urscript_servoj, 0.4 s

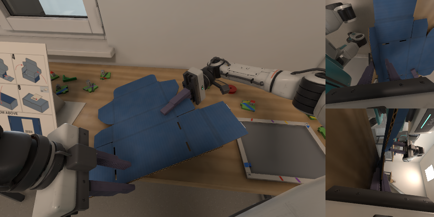R joints 69 47 -84 61 -24 90 -8, 467 -168 70, -31 92 -26, 4 29 96, 3. L joints 84 41 -81 136 -95 65 -1, 301 -3 89, 4 -52 -85, 99 -8 9, 40. Torso joints 253. Base. Camera 145 -30 444, 65 -26 -71, -37 -93 0
servoj([1.2031, 0.8250, -1.4619, 1.0676, -0.4165, 1.5723, -0.1455]) # right
rq_move(249) # right
servoj([1.4688, 0.7206, -1.4209, 2.3747, -1.6500, 1.1391, -0.0184]) # left
rq_move(174) # left
set_torso([0.253])
set_base([0.000, 0.000, 0.0000])

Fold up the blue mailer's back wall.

servoj([1.2207, 0.8292, -1.4733, 1.0832, -0.4436, 1.5582, -0.1215]) # right
rq_move(255) # right
servoj([1.5181, 0.8521, -1.3201, 2.3944, -1.4634, 1.1817, -0.1286]) # left
rq_move(127) # left
set_base([0.000, 0.000, -0.0003])
